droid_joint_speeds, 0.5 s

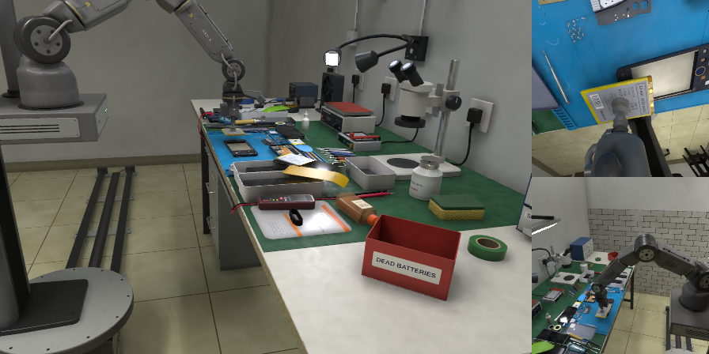R joints -24 54 -20 91 22 39 -7, 572 77 36, -1 -4 -100, 3 -100 4, 0. Torso joints 481. Base. Camera 348 -1222 378, 24 90 -35, 97 -24 3

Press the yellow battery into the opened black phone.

[0.33, 0.01, 0.09, 0.00, 0.00, -0.05, -0.33, 1.00, 0.000, 0.000, 0.000, 0.000]
